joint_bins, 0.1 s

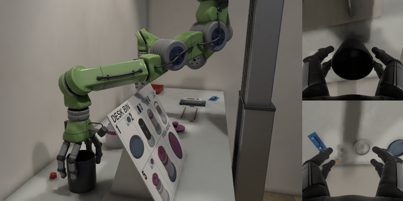R joints 8 -15 44 86 114 155 16, 438 -247 165, 0 0 -100, 0 100 0, 98, tips 18 -57 147, 18 57 147, -18 57 147, -18 -57 147. L joints 44 4 55 26 148 102 2, 421 529 67, 0 0 -100, 20 98 0, 94, tips 18 55 147, 18 -55 147, -18 -55 146, -18 55 146. Torso joints 843. Base. Camera 63 1200 465, 21 -94 -26, -97 -22 2

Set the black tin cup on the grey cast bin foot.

128 128 128 128 128 128 128 199 128 128 128 128 128 128 128 128 128 128 128 128 128 128 128 128 128 128 128 154 128 124 128 128 132 128 128 132 128 128 124 128 128 128 128 128
